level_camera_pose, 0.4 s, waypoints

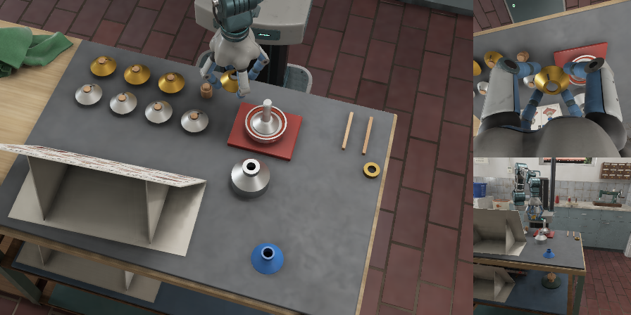R -1 1085 832, 0 100 0, 31 0 -95, 63, tips 0 -41 157, 41 0 157, 0 41 157, -41 0 157. Base. Camera 1238, 0 87 50, 100 0 0
R500771458500600500531500405063t500500500i500500500m500500500r500500500 B500500500

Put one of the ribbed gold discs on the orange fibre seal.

R516767445500600500517500401048t500506499i491500498m500489497r509500498
